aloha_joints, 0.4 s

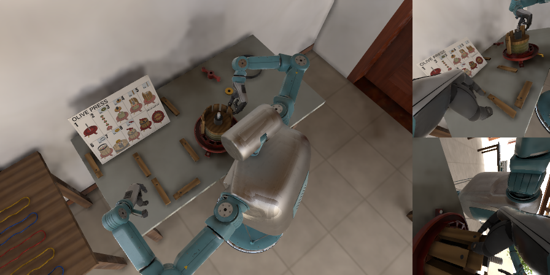R joints 85 91 -61 128 148 -83 -131, 336 -246 925, 26 60 -76, -90 43 3, 12, tips 15 28 124, 15 67 125, 6 45 63. L joints 86 79 -51 104 122 -82 -16, 460 321 947, -26 -22 -94, -64 76 0, 19, tips 15 -23 125, 15 -70 126, 7 -43 74. Torso joints 147. Base. Camera 114 457 2107, 20 -39 -90, -88 -48 1
[1.505, 1.380, -0.886, 1.816, 2.126, -1.423, -0.283, 0.19, 0.015, -0.023, 0.125, 0.015, -0.070, 0.126, 0.007, -0.043, 0.074, 1.486, 1.589, -1.061, 2.235, 2.576, -1.446, -2.292, 0.13, 0.015, 0.028, 0.124, 0.015, 0.067, 0.125, 0.006, 0.045, 0.063, 0.147, 0.000, 0.000, 0.000]

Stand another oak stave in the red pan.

[1.505, 1.380, -0.886, 1.816, 2.126, -1.423, -0.283, 0.20, 0.015, -0.023, 0.125, 0.015, -0.070, 0.126, 0.007, -0.044, 0.073, 1.458, 1.597, -1.083, 2.242, 2.553, -1.422, -2.328, 0.00, 0.017, 0.035, 0.122, 0.016, 0.060, 0.123, 0.006, 0.045, 0.063, 0.147, 0.000, 0.000, 0.000]
